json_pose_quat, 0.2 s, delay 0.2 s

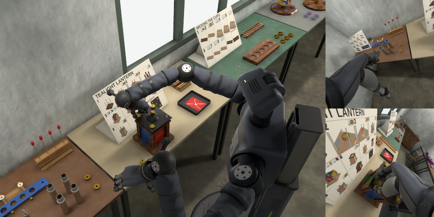R 598 -132 188, 0 0 -100, -37 -93 0, 17, tips 16 30 124, 24 61 125, 6 63 125, -10 43 56, -22 42 51. L 443 344 348, 0 0 -100, -100 0 0, 96, tips 15 12 123, 21 -106 124, 4 -106 125, -13 -107 122, -28 -104 102. Base. Camera 205 870 1287, 18 -69 -70, -97 -26 0
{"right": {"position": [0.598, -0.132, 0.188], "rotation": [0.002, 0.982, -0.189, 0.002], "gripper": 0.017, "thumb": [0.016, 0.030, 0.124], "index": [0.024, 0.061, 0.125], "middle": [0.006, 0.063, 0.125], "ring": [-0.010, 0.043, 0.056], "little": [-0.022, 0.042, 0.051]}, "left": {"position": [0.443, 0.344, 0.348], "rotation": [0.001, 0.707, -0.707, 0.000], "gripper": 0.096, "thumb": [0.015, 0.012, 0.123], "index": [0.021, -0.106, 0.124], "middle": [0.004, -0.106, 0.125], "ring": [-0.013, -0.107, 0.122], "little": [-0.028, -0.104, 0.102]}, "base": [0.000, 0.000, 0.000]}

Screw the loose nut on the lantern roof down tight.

{"right": {"position": [0.598, -0.133, 0.189], "rotation": [0.002, 0.999, 0.040, 0.002], "gripper": 0.024, "thumb": [0.015, 0.025, 0.125], "index": [0.024, 0.065, 0.126], "middle": [0.006, 0.067, 0.125], "ring": [-0.010, 0.042, 0.056]}, "left": {"position": [0.442, 0.343, 0.348]}}
